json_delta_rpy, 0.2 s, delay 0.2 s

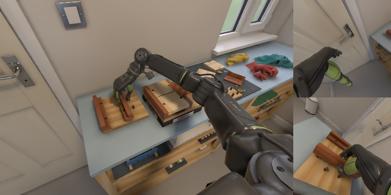R 555 -146 65, 1 6 -100, 2 100 6, 13, tips 17 33 124, 26 62 126, 3 61 125, -10 43 56, -22 42 51. L 476 330 318, 0 0 -100, -100 0 0, 96, tips 15 12 123, 21 -106 124, 4 -106 125, -13 -107 122, -28 -104 102. Base. Camera 91 -34 513, 65 -33 -68, -45 -89 0

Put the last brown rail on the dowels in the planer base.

{"right": {"position": {"x": 0.7, "y": -0.6, "z": 6.0}, "grip": 0.00}, "left": {"position": {"x": 1.0, "y": -0.1, "z": -0.4}}}
